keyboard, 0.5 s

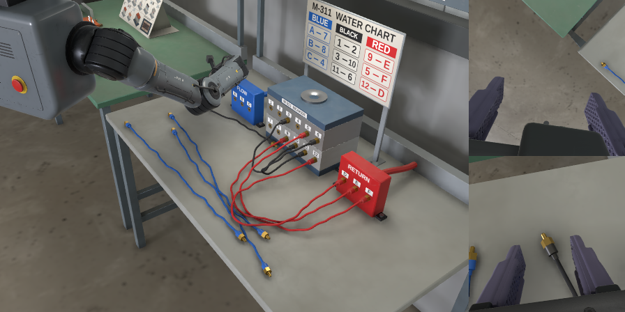R -133 905 1656, -41 71 58, 82 1 58, 52. L -655 456 1771, 0 100 0, 90 0 -44, 94. Base. Camera 1771, -1 59 80, 100 1 0

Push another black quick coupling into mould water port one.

R> a11 f55 w19 q1 x16
